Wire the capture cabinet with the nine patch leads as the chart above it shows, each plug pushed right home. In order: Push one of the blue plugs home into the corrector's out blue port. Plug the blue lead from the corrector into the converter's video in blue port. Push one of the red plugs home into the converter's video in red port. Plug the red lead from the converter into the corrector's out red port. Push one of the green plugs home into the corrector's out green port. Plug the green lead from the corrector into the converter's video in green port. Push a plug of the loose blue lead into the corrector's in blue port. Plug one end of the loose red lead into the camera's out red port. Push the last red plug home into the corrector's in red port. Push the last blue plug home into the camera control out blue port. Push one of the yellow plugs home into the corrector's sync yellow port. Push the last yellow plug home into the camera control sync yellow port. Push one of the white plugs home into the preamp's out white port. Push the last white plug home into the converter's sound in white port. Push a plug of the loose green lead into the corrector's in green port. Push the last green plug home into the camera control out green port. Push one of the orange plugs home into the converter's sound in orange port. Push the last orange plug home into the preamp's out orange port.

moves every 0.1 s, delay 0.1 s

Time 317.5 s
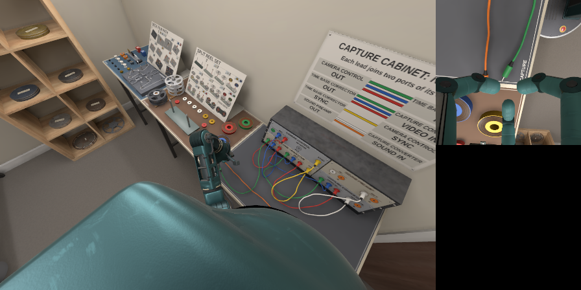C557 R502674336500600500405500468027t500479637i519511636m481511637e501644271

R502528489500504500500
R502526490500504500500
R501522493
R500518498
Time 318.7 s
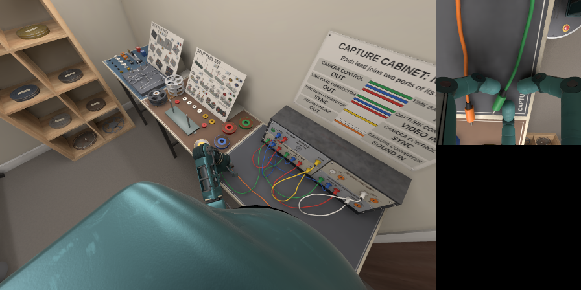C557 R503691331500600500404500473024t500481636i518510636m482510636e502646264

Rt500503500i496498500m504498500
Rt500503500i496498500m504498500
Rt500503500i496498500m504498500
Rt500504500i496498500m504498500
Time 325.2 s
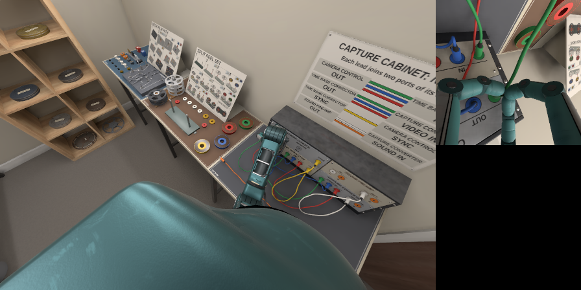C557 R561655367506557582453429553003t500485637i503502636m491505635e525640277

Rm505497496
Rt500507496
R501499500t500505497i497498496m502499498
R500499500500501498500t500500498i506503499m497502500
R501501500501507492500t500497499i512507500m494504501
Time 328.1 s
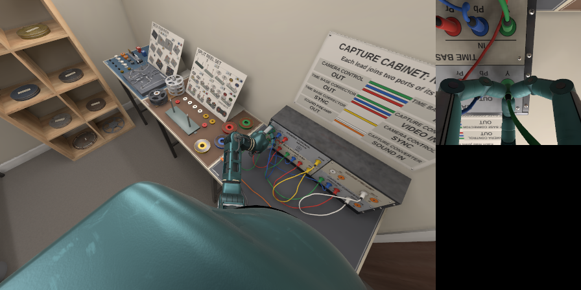C557 R568655371572517567447451569008t500488635i510506635m489506635e512641280

R511504510
R509504508
hold
hold
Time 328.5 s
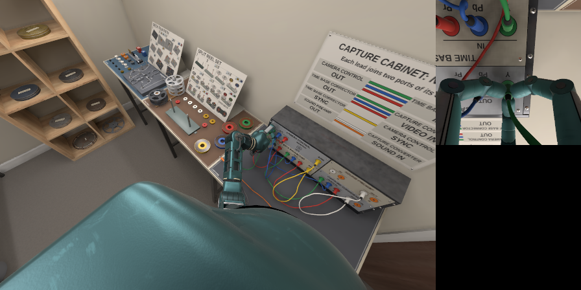C557 R569655372572517567447451569008t500488635i510506635m489506634e513641281

R506504505
R504503502t500517487i477487478m523487479
R502503501t500512491i483490485m517490486
R502502500t500500498i497498496m504498496
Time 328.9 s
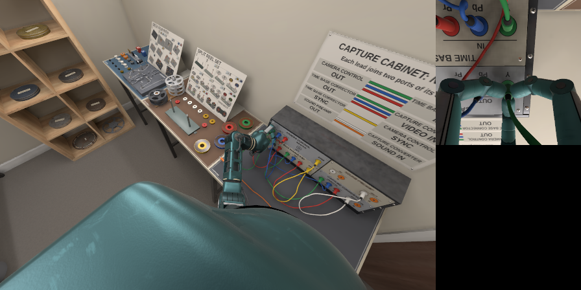C557 R568655371572517567447451569008t500488635i510506635m489506635e512641279

R502502500t500492501i507504501m494504501
R501502500t500490502i509505502m492505502
R500501499t500491502i510506502m490506502
R497499497t500496501i505503501m495503501
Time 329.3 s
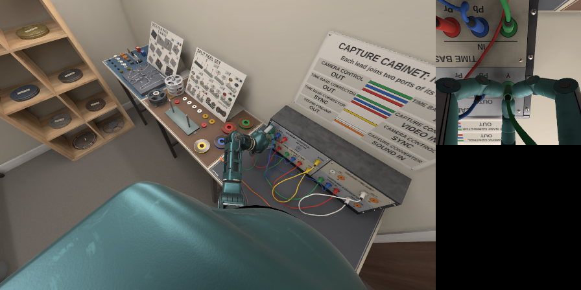C557 R567655370572518567447451569021t500480636i516509636m484509636e511641278

R492499492499500501500
R487498488497500503500t500501500i499500500m501500500
R481497483495500506500
R478495480494500507500
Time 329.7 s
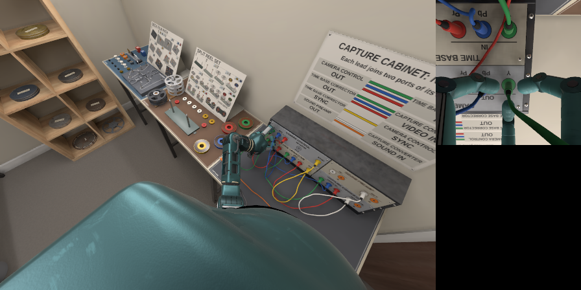C557 R563655367571522566449451571027t500478636i519511636m481511636e510643275

R476489481495500504500
R474484484
R467484487500500500500
R461488488499498500500
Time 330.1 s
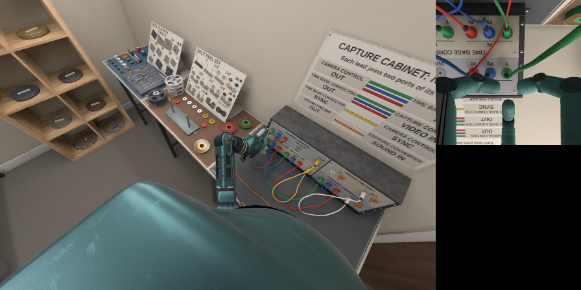C557 R550649358570530565452452573026t500479636i519511636m481511636e506644271

R461493488490488498500
R464496489480478496500
R467501490475472496500
R468505491473469496500
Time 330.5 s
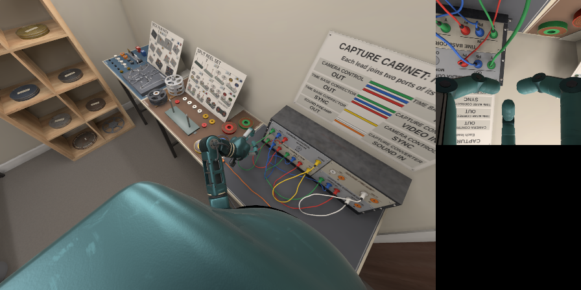C557 R533648354552545573430472566026t500479636i519511636m481511636e504646265

R469510492472468495500
R470513494473468495500
R472517495473468495500
R474518496472468495500
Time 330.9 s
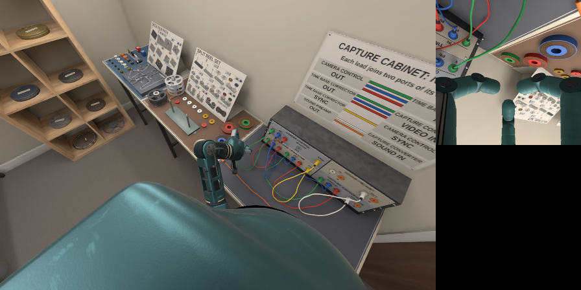C557 R521653351525568569407496537026t500479636i519511636m481511636e503647263

R477520497472468496500
R479521498472468496500
R482522499473469495500
R485523500473469495500
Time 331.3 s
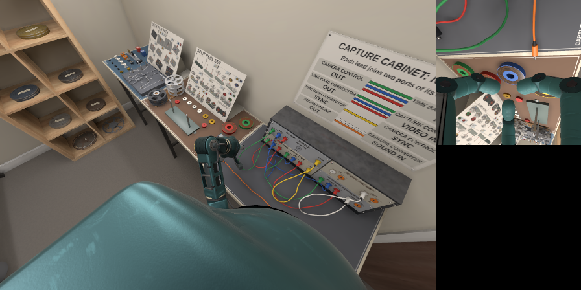C557 R509664349502593536402509482026t500479636i519511636m481511636e502645269

R489522500475472496500
R493519500479476497500
R496514500484481498500
R498509501489487498500
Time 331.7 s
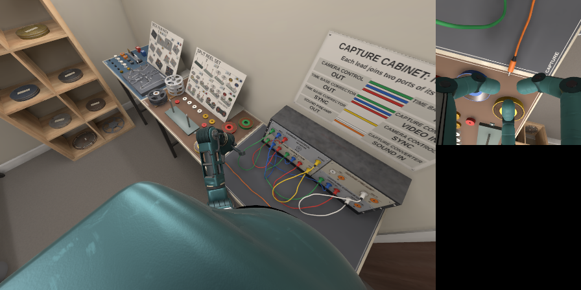C557 R505672348499600505416502446026t500479636i519511636m481511636e502642276

R500505500495493499500
hold
hold
hold
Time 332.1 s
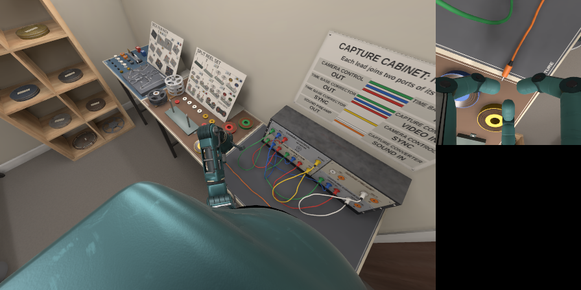C557 R505674348500600500419500441026t500479636i519511636m481511636e502641277

R502512496500502500500t500497500i502501500m498501500
R505523492
R506528491500502500500
R506527491500502500500
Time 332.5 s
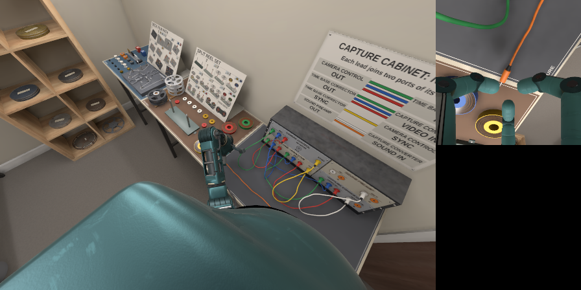C557 R507682345500600500418500443031t500476636i520512636m480512636e503643273

R504523494500502500500
R501517498
R500513500
R500509500
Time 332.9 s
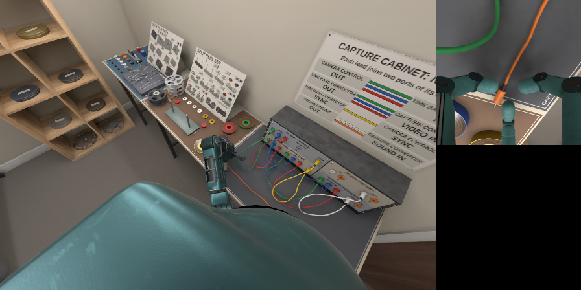C557 R508689344500600499417499444031t500476636i520512636m480512636e504644270

R500504500
R500501500
Rt500504500i498499500m502499500
Rt500506500i496498500m504498500
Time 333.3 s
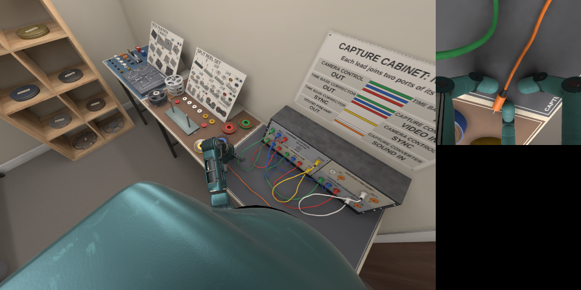C557 R508691344500600500417500444031t500476636i520512636m480512636e504644270

hold
Rt500504500i496498500m504498500
Rt500503500i496498500m504498500
Rt500503500i496498500m504498500
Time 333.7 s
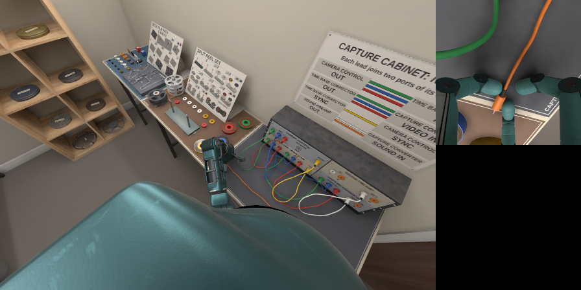C557 R508691344500600500417500444021t500482636i517510636m484510636e504644270

Rt500503500i496498500m504498500
Rt500504500i496498500m504498500
Rt500498500i496498500m504498500
Rt500498500i496498500m499500500
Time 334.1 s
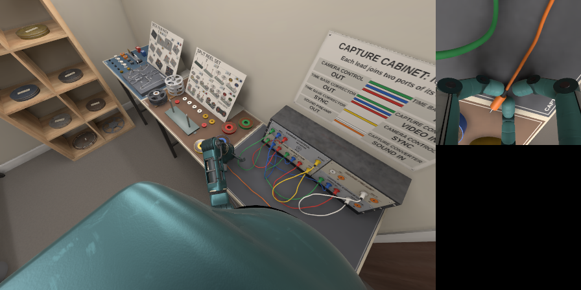C557 R508691344500600500417500444013t500485636i512507636m487508637e504644270

Ri496498500
Ri496498500m499501500
Ri496498500
Ri496498500
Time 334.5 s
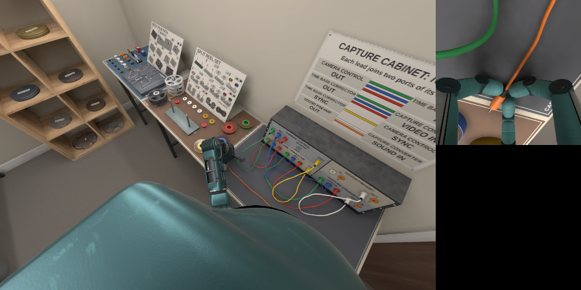C557 R508691344500600500417500444011t500483636i508505636m487508636e504644270

Rt500501500i499500500m501499500
Rt500504498i497498497m504498497
Rt500506497i495497495m507496495
Rt500507497i493496494m508495495
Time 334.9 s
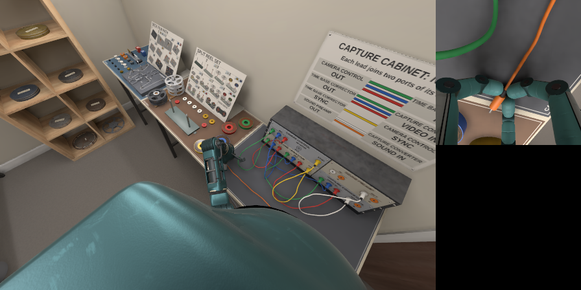C557 R508691344500600500417500444008t500484636i506503636m488507635e504644270

hold
hold
hold
Rt500506497
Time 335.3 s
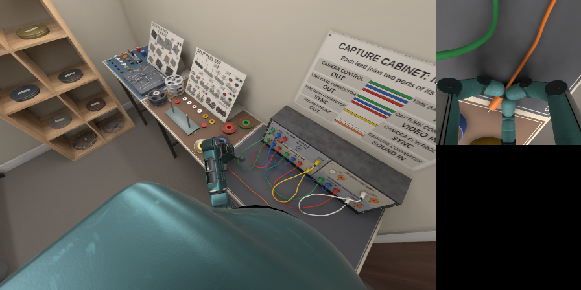C557 R508691344500600500417500444004t500485636i505503635m491505634e504644270

hold
hold
R501490499500502500500
R503478496500504500500
R509467484500510500500
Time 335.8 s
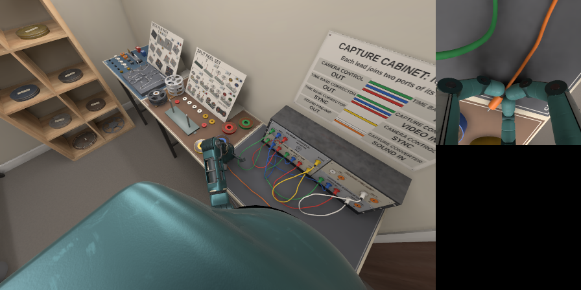C557 R508686343500600500415500447004t500485636i505503635m491505634e504644270

R515464469500515500500t500505498i496498498m503498499
R524470453502519499500
R531479442503522498500t500506497i495497497m504498498
R537487437505523497500t500507496i493496495m505497497
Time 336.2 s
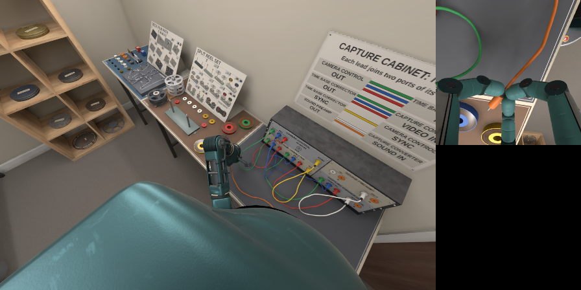C557 R516674328501600503406502467004t500485637i505503635m491505635e507647260

R542492437507523496500
R548493440506523498500m506497497
R552493444504524501500
R555492448502525502500
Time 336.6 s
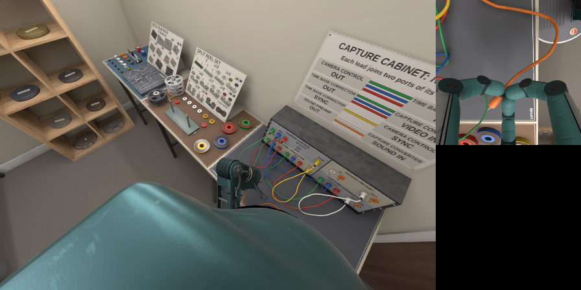C557 R538670300505599512400504506003t500485637i504503635m492505635e508649240

R557491451501525503500
R556492455502523504500
R554492459503520505500
R554493461505518505500
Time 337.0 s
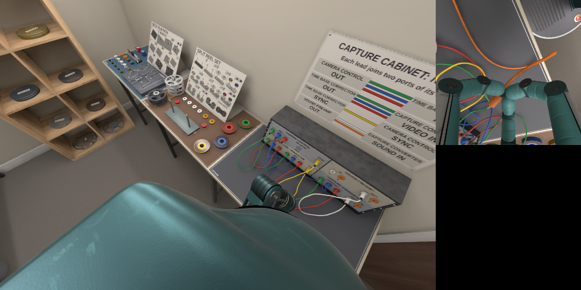C557 R561666280502599515408496538003t500485637i504503635m492505635e508649241

R556494461507517505500
R560495462509517506500
R567497462511517508500
R572500464514516509500
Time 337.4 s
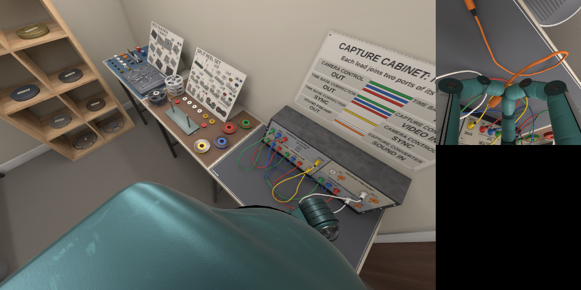C557 R587664264496596529421480558003t500485637i504503635m492505635e526647246

R575505470517515508500
R574511480519513506500
R569518495520510503500
R562525511519509501500
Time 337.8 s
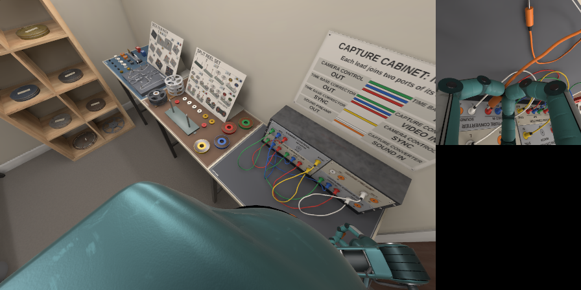C557 R617668257494583555436454562003t500485637i504503635m492505635e549639240

R551530527515508499500
R537529537510506498500
R522523541506503498500
R510515539
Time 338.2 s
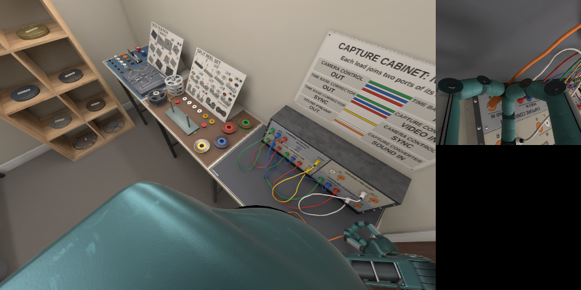C557 R633678269498573568440445558003t500485637i504503635m492505635e558633242

R501508532
R496503521i494496496
R496501510t500506497i495497497m503498498
hold
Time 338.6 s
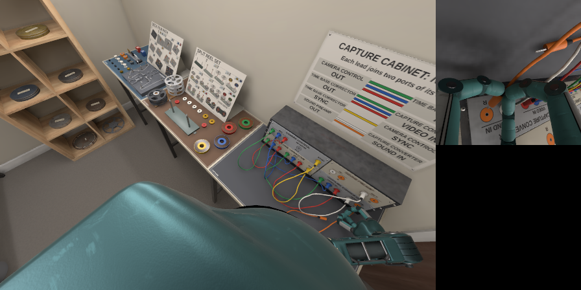C557 R634681281499573569440445558003t500485637i504503636m492505635e558634246

hold
hold
hold
hold
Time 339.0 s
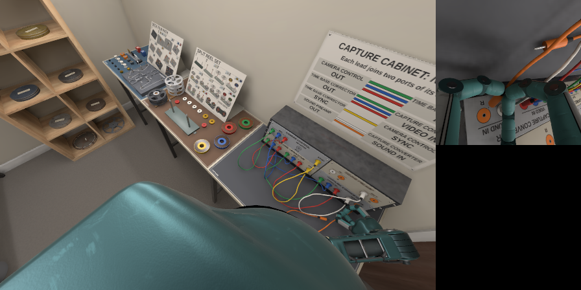C557 R634681281500573569440445558003t500485638i504503636m491505635e558634246

R503499503502500497500
R506498505503500495500
R507498506502500496500
R506499506
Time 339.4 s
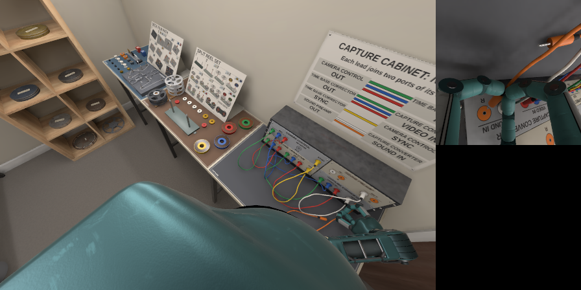C557 R636681283503571571438446557003t500485638i504503636m491505635e557634246

R505500505
R505500504
R504499503
R503498501
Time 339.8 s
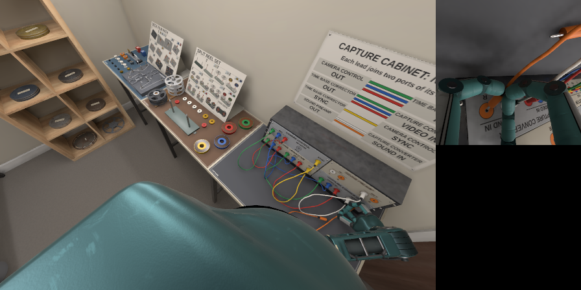C557 R638681284503571571437446556003t500485638i504503636m491505635e559632247

R502497499501501499500
R503496498t500507495i494496495m505497497
R503495498501502498500t500508495i493496494
R503494498502503497500i492496494m506496496
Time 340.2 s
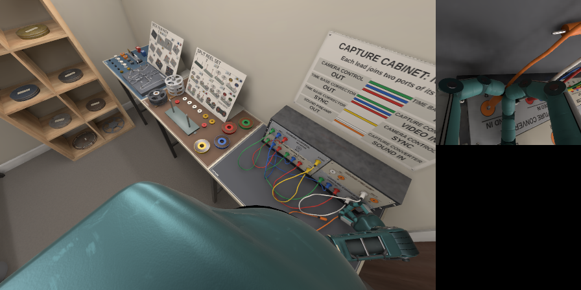C557 R638679284505570571438447557003t500485638i504503636m492505635e559633246

R504493497503503497500
R504493497502503497500
R504493498502503497500
R505493499503503498500
